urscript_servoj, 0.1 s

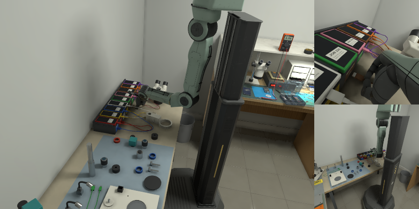R joints 41 -3 86 -32 -56 80, 391 -371 776, 26 -7 -96, -24 -97 0, 0, tips 22 47 129, 25 64 131, 8 53 77, -13 51 68. Torso joints 765. Base. Camera 406 1177 1745, -9 -85 -52, -100 7 6
servoj([0.7242, -0.0505, 1.4974, -0.5522, -0.9749, 1.3898])
rq_move(255)
set_thumb([0.022, 0.047, 0.129])
set_index([0.025, 0.064, 0.131])
set_middle([0.008, 0.053, 0.077])
set_ring([-0.013, 0.051, 0.068])
set_torso([0.765])
set_base([0.000, 0.000, 0.0000])

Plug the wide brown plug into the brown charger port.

servoj([0.6983, -0.0211, 1.4719, -0.5785, -1.0266, 1.4153])
set_thumb([0.022, 0.051, 0.127])
set_index([0.025, 0.060, 0.129])
set_middle([0.008, 0.053, 0.078])
set_ring([-0.013, 0.051, 0.070])
set_base([0.000, 0.000, 0.0006])
